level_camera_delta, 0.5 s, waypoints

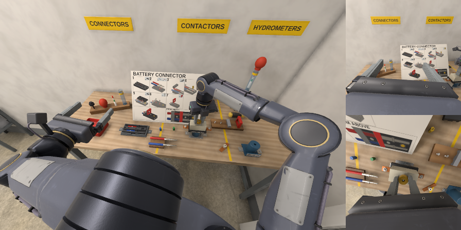R 134 491 432, -1 100 0, 98 1 18, 27. L -276 302 321, 17 9 98, 98 10 -18, 110. Base. Head 21 46. Camera 609, 0 72 69, 100 0 0

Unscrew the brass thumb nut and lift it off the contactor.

R501498498499577499515 L501500500500500500500 B500500500 E501500
